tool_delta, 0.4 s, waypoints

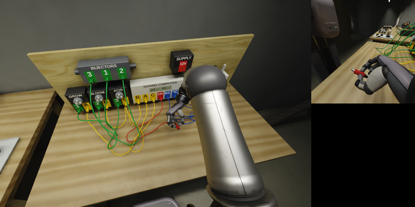R 93 485 293, 17 67 -73, -97 0 -24, 3, tips 14 27 91, 16 46 93, 5 38 52, -8 37 47. Base. Head -12 48. Camera 603, 0 74 67, 100 0 0

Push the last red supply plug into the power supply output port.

R478493465455506525497t502512494i502488492m500500500r500500500
